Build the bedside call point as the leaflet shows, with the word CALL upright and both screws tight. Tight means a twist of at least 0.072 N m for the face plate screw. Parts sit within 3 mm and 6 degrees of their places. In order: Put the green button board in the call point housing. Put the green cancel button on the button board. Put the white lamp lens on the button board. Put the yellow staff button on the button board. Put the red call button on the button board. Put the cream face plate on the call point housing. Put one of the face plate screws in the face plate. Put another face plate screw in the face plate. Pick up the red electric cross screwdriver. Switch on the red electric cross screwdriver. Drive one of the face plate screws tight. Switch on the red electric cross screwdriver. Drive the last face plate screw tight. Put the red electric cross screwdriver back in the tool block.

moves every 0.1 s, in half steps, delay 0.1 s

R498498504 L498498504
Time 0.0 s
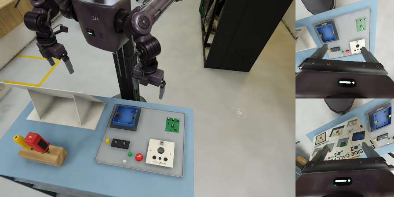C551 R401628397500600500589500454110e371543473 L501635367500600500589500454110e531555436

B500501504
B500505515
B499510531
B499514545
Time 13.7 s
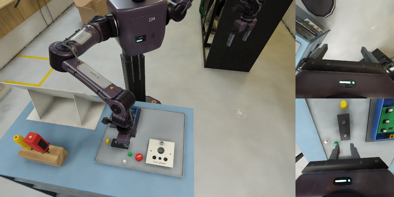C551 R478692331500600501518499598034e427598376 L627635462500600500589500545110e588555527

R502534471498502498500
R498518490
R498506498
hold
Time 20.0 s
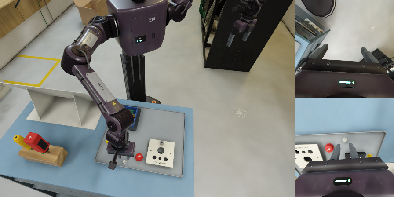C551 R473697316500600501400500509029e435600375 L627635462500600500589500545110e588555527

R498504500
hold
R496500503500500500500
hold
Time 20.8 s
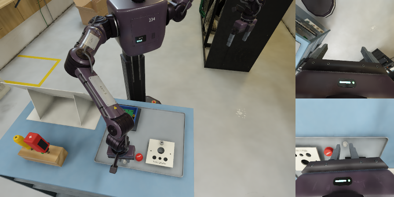C551 R473700316500600500400500508029e436601375 L627635462500600500589500545110e588555527

R496514503500500502471
R498508502
Re508516498
R498500502
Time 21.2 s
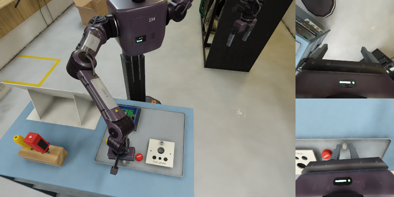C551 R473703315499600500400499508026e437604374 L627635462500600500589500545110e588555527

hold
hold
hold
hold
R498468502
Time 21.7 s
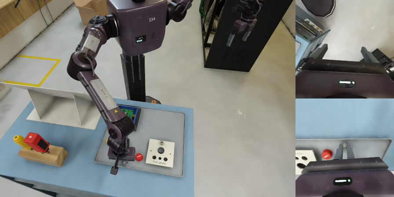C551 R473703316499600500400499508012e436604374 L627635462500600500589500545110e588555527

R498440509500496498500
R493438538500470498500
R490452571502444500500
R489460588500430500500
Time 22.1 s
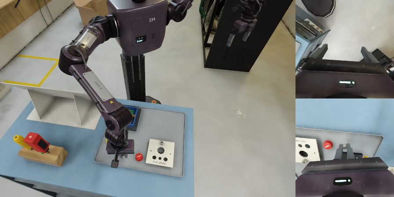C551 R472692323500600500401500486012e426595376 L627635462500600500589500545110e588555527

R490468594500424500500
R489478598502424502500
R490490600502424502500e455478521
R490496602502424500500
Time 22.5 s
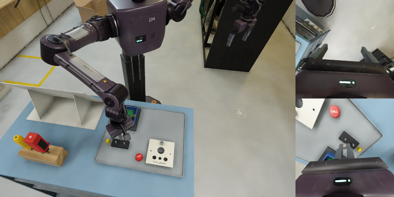C551 R470687344500600499426499433012e412589382 L627635462500600500589500546110e588555527

R490498600502424500500
R491502596502428500500
R491506587500436500500
R492512563500454500500
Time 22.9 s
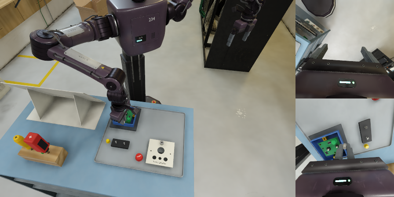C551 R468687365500600499471499404012e403589386 L627635462500600500589500545110e588555527

R496516540502474500500
R498512519502488500500
hold
R498500502
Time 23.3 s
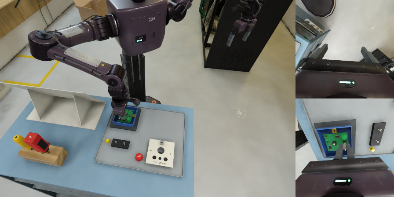C551 R468689370500600500484500401012e402590387 L627635462500600500589500545110e588555526

hold
R498500502
R498510500
R498520500e507518493
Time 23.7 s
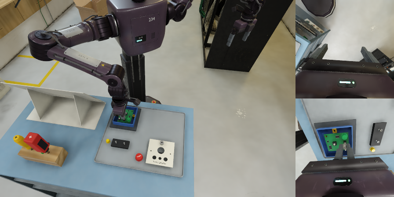C551 R468690371500600500484500401012e402590386 L627635462500600500589500545110e588555526

R498522500e505524493
R498520500500500500510e503522493
R498510502500500500508e505512495
hold
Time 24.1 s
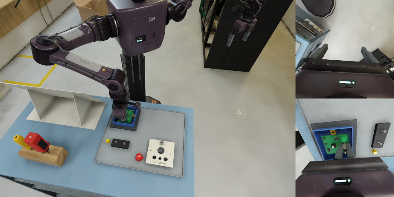C551 R468694370500600500484500401012e403594385 L627635462500600500589500545110e588555526

hold
hold
hold
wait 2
R498476500
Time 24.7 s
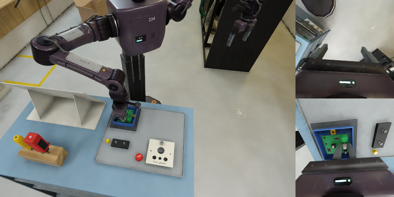C551 R468695371500600500484500401020e403594385 L627635462500600500589500545110e588555526

R495456495498500500514
R475466468500502500500
R452488436
R441502418500504500500
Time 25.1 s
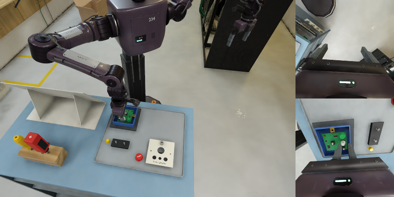C551 R465688365500600500483500401032e399593388 L627635462500600500589500545110e588555527

R438508415500504500500e491500506
R443524422500504500500
R454538434
R467542456498502500500e512528487
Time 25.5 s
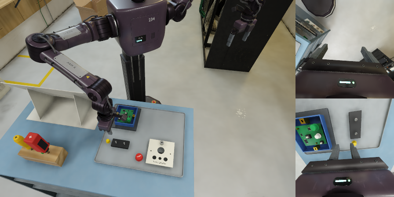C551 R452692347500600501480501402034e398595388 L627635462500600500589500545110e588555526

R481536475498502500500
R490520492
R498504498
hold
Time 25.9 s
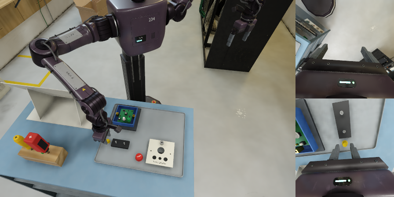C551 R448699342500600500479500402034e399598387 L627635462500600500589500545110e588555527

hold
hold
hold
R498510500
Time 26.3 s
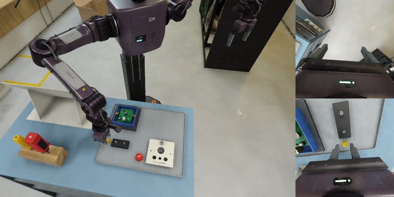C551 R449699342500600500479500402034e399598387 L627635462500600500589500545110e588555527

R498520502
R498522502e505516495
R500516502500500500466e505518495
R498508502
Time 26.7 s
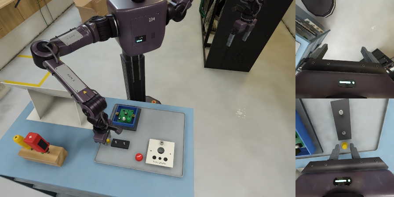C551 R449703342500600500479500402034e399601386 L627635462500600500589500545110e588555526

hold
R498500502
hold
hold
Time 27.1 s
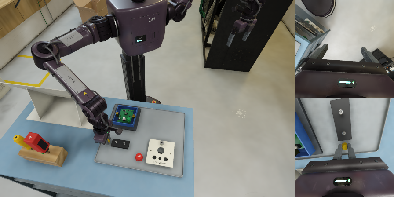C551 R449703342500600500479500402017e399601386 L627635462500600500589500545110e588555527

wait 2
R498468502
R501438506
R510432531500498500500
R522444561
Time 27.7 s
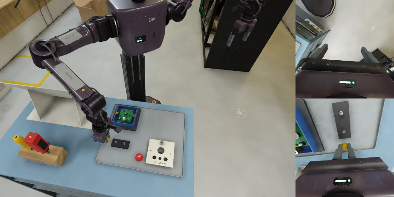C551 R449695343500600500479500402017e396599389 L627635462500600500589500545110e588555527

R532456579500496500500
R536470587
R536486587502496500500
R532500579
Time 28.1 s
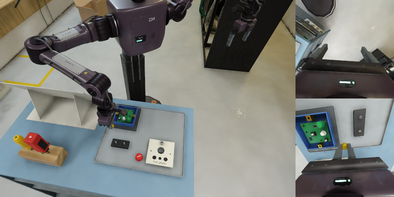C551 R457686362500600499482499402017e393598392 L627635462500600500589500545110e588555526

R524512560502498500500
R516518540
R506512519
hold
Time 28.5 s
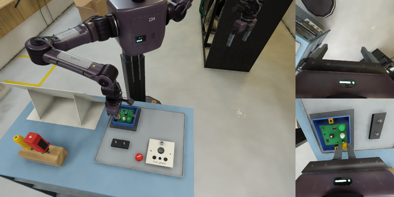C551 R461689371500600500483500401017e394599391 L627635462500600500589500545110e588555526

hold
R498510500
R498522500e509498494
R498524500498498500500
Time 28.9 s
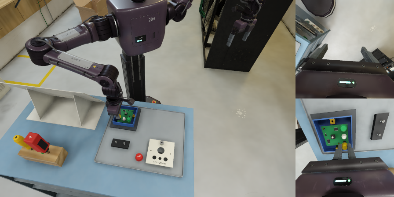C551 R461691372500600500483500401017e394599390 L627635462500600500589500545110e588555526

R498518500498498500510
R498510502500500500508
hold
hold
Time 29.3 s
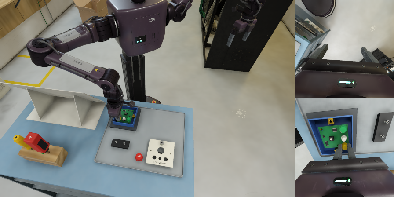C551 R461694372500600500484500401017e395599390 L627635462500600500589500545110e588555526

hold
hold
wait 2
R498476502
R503456495500502500525
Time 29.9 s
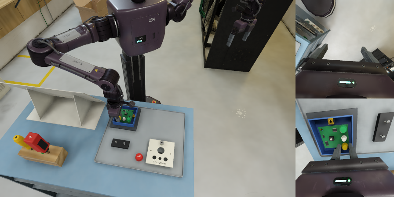C551 R461694372500600500484500401025e394599390 L627635462500600500589500545110e588555526

R521466463500510500500
R537488431500520500500
R550498414500526500500
R553498408500528500500
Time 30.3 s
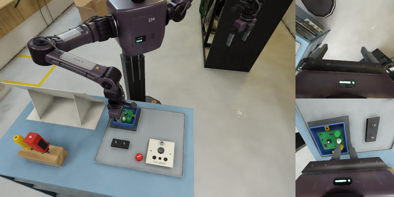C551 R468689359500600500471500404044e404596384 L627635462500600500589500545110e588555526

R553498408500530500500e584492461
R551498410498530500500e587494466
R551500410498528498500e592502471
R549506410498528498500
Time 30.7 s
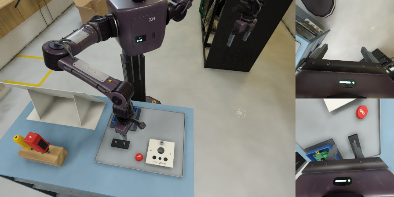C551 R479689340499600501452500412050e423596377 L627635462500600500589500545110e588555527

R545522418498526500500
R539540431498524500500
R525544452498518498500
R511536473498510498500
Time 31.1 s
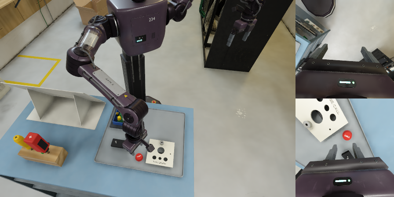C551 R490695323500600501437500423050e442602374 L627636462500600500589500545110e588555527

R502518489498504500500
hold
hold
hold
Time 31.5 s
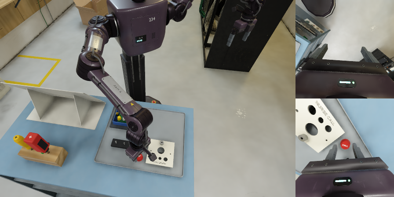C551 R491698321500600500434500425050e445604374 L627635462500600500589500545110e588555527

R496512501
R494522501500500498500
R494522501
R496514501500500500460
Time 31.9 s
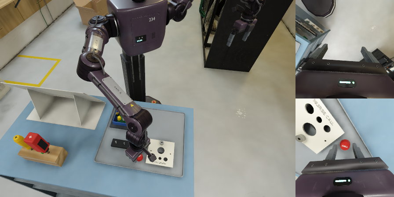C551 R490702321500600500434500425050e444606374 L627635462500600500589500545110e588555527

R498508502500500500460
R499504504500500500460
hold
R496500503500500500465
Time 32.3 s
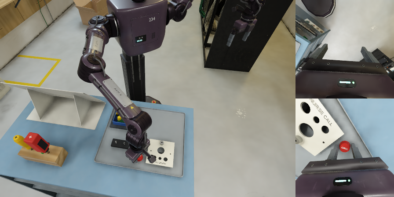C551 R490703321500600500434500425033e445607374 L627635462500600500589500545110e588555527

hold
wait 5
R496468503
R495440507500502500500
R486438533500510500500
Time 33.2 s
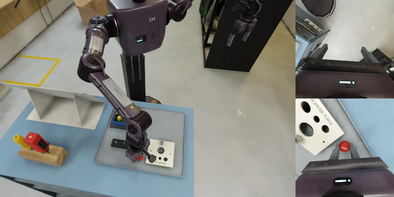C551 R490699321500600500434500425032e443603374 L627635462500600500589500545110e588555527

R474454564500520500500
R469462580500524500500e424470509
R468468586502526500500e431466514
R469478590502528500500e438464519
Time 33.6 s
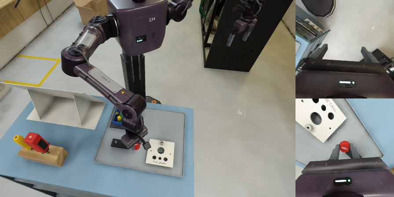C551 R485689335500600499424499435032e425596376 L627635462500600500589500545110e588555527

R468486592502528500500e443476520
R466494595502528500500
R466498593500526500500
R466500593500526502500
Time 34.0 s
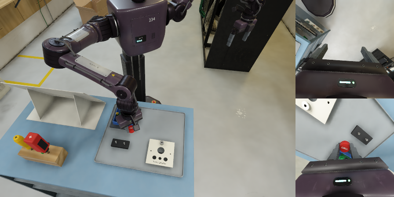C551 R478687355500600499412500453032e411594381 L627635462500600500589500545110e588555527

R468500592502526502500
R470502586502526500500
R474506575500522500500
R481512555500514500500
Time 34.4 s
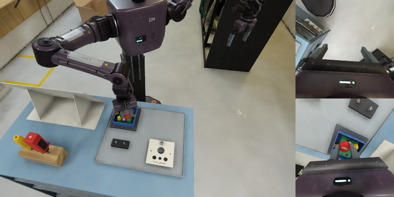C551 R472687374500600499404500472032e401597386 L627635462500600500589500545110e588555526

R488516533502508500500
R493512516502504500500
hold
hold
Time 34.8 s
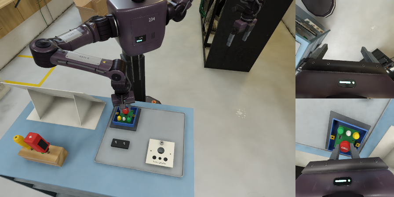C551 R469690380500600500403500477032e400598386 L627635462500600500589500545110e588555526

R498498502
R498500502
R498510500e511496496
R498520500
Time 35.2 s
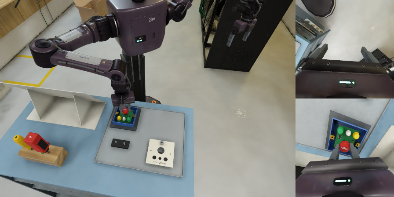C551 R469691380500600500403500477032e400598386 L627635462500600500589500545110e588555526

R500522500
R498520500500502500510
R498510500500502500508
hold
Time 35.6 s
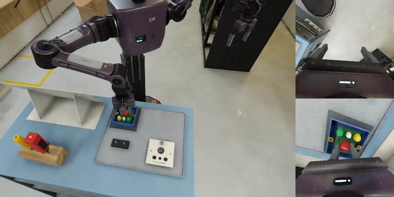C551 R470694380500600500402500478032e401599385 L627635462500600500589500545110e588555526

hold
hold
hold
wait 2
R498476502
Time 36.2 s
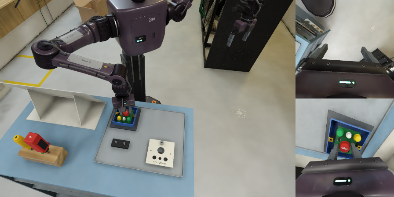C551 R470695380500600500402500478040e401599385 L627635462500600500589500545110e588555526

R504456497500500500495
R528468476
R552490453
R569498439
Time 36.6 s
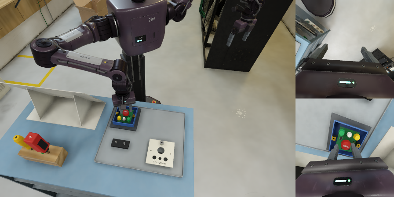C551 R474689377500600500402500478040e407596383 L627635462500600500589500546110e588555526

R575498436e583488467
R573496436e582490473
R571496439498498498500e585494479
R571498439
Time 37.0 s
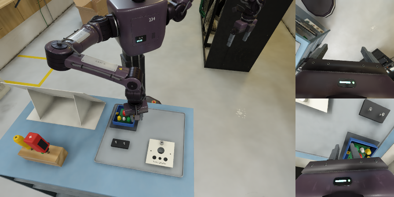C551 R490689362499600501403500478035e425594377 L627636462500600500589500545110e588555527

R571498437
R573498436
R571502437
R564510442
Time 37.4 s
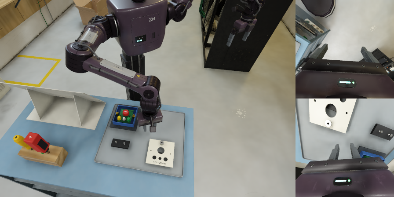C551 R507688348500600500403500477035e445596375 L627635462500600500589500545110e588555527

R553520450
R536524466
R518526480
R506516491
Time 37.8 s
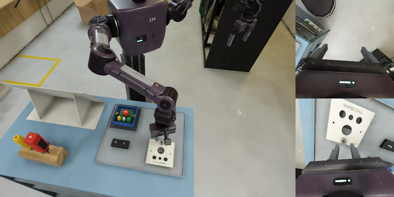C551 R518693338500600500403500477035e459601377 L627636462500600500589500545110e588555527

hold
hold
hold
R496508501
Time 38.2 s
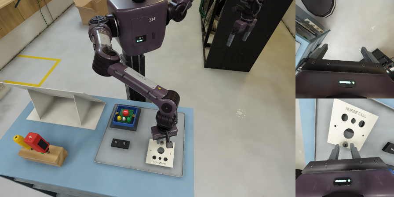C551 R519695337500600500403500477035e460601377 L627635462500600500589500545110e588555527

R494518501500502500500
R494520501
R496514501500500500464
hold
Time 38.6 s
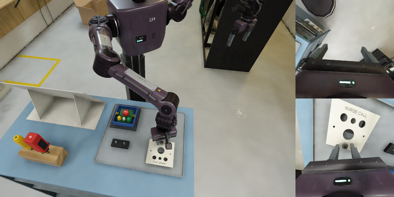C551 R519698337500600500403500478035e461603377 L627635462500600500589500545110e588555527

R496502503
hold
hold
hold
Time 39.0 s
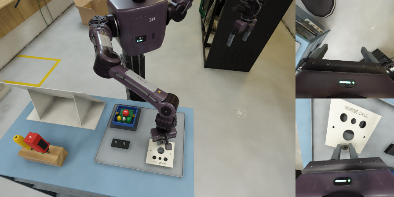C551 R519699337500600500403500477018e461604377 L627635462500600500589500545110e588555527

hold
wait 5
R496468503
R491440508
R469444531
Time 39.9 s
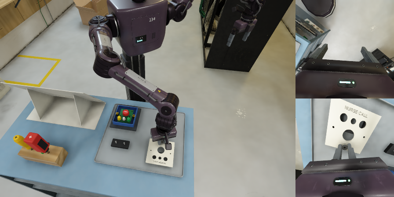C551 R519694337500600500403500477018e458600377 L627636462500600500589500545110e588555527

R446464558e420470490
R431474571e409472494
R428478576e417464503
R428486580e422470508
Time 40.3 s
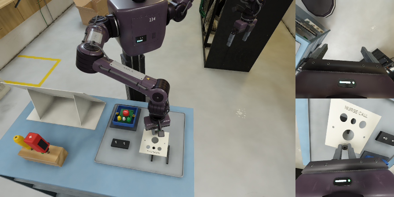C551 R507687350500600499403500477018e439592376 L627635462500600500589500545110e588555527

R429492582e422486510
R428496580
R426498578
R426498580
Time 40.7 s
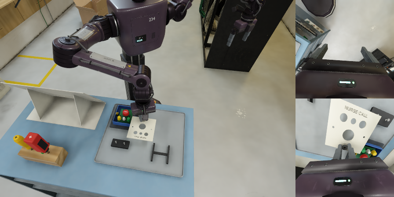C551 R492685367500600500403500477018e420591378 L627635462500600500589500546110e588555527

R426500580
R432502575e436508525
R440506565e448504525
R455512550e465510517
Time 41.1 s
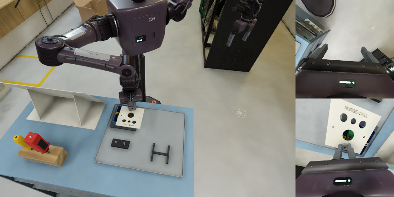C551 R476685384500600500403500478018e405593384 L627635462500600500589500545110e588555526

R472516532
R485512515
hold
hold
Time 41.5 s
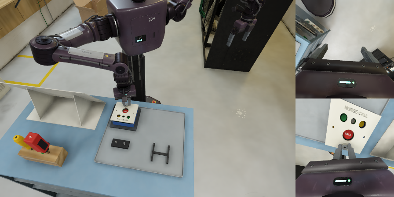C551 R471688390500600500403500478018e402595386 L627635462500600500589500545110e588555526

hold
hold
hold
R498510500
R498520500498498500500
